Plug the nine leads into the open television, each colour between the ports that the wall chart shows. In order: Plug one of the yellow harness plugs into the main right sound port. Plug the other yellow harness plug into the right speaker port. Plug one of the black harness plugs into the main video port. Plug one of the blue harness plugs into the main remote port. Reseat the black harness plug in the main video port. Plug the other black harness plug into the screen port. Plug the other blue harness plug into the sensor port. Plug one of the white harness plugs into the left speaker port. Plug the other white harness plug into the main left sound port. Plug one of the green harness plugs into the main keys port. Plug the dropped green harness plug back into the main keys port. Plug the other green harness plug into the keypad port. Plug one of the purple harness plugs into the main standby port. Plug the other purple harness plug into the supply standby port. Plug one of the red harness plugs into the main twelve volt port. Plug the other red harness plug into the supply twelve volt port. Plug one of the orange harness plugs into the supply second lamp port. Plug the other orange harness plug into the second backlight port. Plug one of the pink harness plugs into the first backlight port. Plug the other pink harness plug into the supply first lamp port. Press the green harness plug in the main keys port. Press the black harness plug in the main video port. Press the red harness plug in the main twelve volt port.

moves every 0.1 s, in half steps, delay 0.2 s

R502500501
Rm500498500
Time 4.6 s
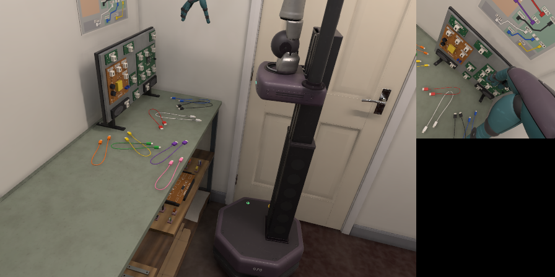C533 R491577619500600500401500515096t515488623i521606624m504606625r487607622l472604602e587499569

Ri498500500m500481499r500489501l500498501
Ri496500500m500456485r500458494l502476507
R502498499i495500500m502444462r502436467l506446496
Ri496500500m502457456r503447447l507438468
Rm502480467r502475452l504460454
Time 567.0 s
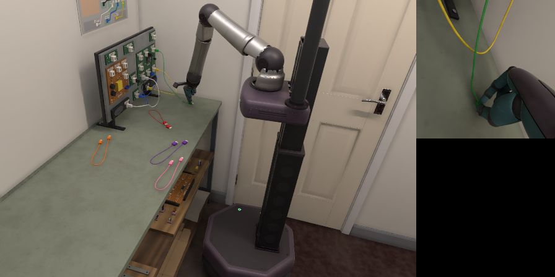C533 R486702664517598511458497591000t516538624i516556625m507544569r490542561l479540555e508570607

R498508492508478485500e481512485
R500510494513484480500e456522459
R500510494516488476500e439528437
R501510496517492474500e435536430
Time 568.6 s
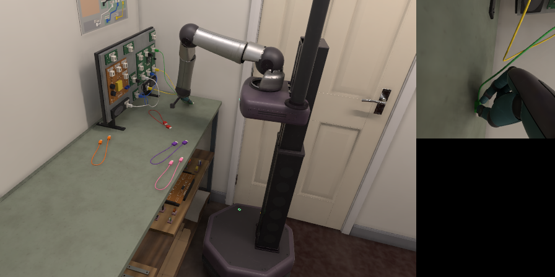C533 R485703664555567549437495577000t515537624i516555625m507544569r490542561l479540555e487588581

R514514506514502483500
R514514506
hold
hold
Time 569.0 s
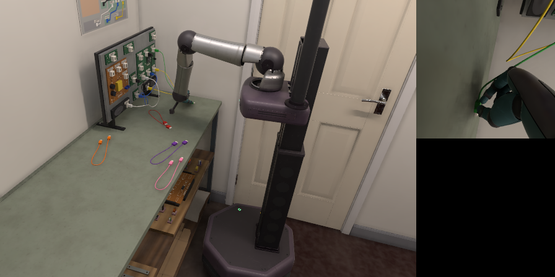C533 R486703665562556555436495577000t514537624i516555625m507544569r490542561l479540555e486594580

R514510504
hold
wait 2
R512510505498510501500l500500501
R511508507499518502500t501500500i500502500m500500502r500500502l500500502
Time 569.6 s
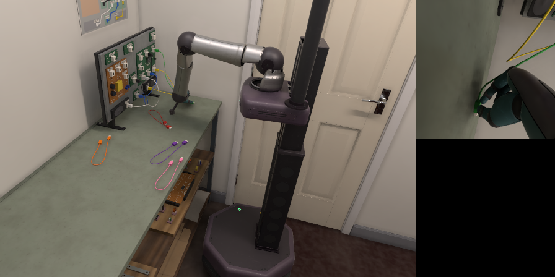C533 R486703665562556555436495577000t514537624i516555625m507544569r490542561l479540555e486594579

R506508507497526503500t501497500i500504500l500499503
R509508508496528501500t501496501i499506501m500500502
R508506506496522501500m500500502r499500502l500499502
R509506503498514501500t501497500i499506502m500500502l500500502
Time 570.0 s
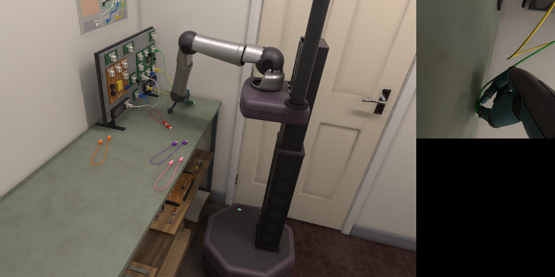C533 R487704666567557548445495583001t515535624i516556624m507544571r490541563l479539558e487594583

R504500501500506500500t500499500i499504501
R502498499m500500502r500499501
Rt500501500
Rt500501500
